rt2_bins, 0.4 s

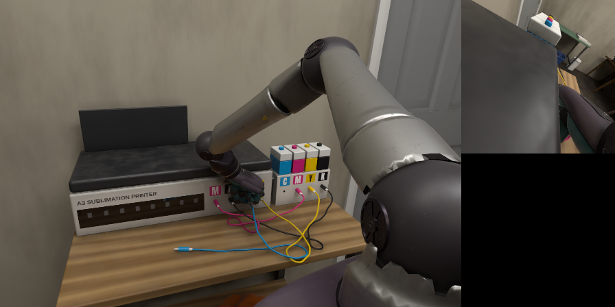R 615 -156 839, 16 -5 -99, -33 -94 0, 0, tips 14 36 105, 19 56 107, 6 45 63, -10 43 55, -22 42 51. Base. Camera -61 277 1296, 82 -45 -35, -48 -88 2

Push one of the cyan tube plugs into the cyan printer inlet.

0 132 128 128 128 129 129 255 128 128 128 128 128 128 128 128 128 128 128 128 128 128 128 128 128 128
